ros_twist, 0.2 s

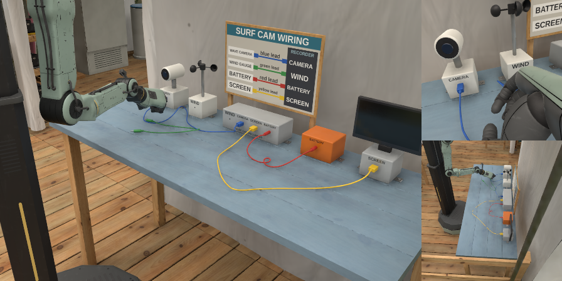R 449 343 860, 9 68 -72, 99 -12 1, 10, tips 22 36 129, 23 77 131, 8 52 90, -13 49 79. Base. Camera -137 -1259 1491, 43 80 -42, 88 -48 0

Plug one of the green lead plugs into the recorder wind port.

twist: {linear: {x: -0.020, y: -0.037, z: 0.001}, angular: {x: 0.08, y: 0.00, z: 0.43}}
gripper: {position: 0.010}
thumb: {thumb_x: 0.000, thumb_y: 0.000, thumb_z: 0.000}
index: {index_x: 0.000, index_y: 0.000, index_z: 0.000}
middle: {middle_x: 0.000, middle_y: 0.000, middle_z: 0.000}
ring: {ring_x: 0.000, ring_y: 0.000, ring_z: 0.000}
cmd_vel: {linear: {x: 0.000, y: 0.000}, angular: {z: 0.00}}
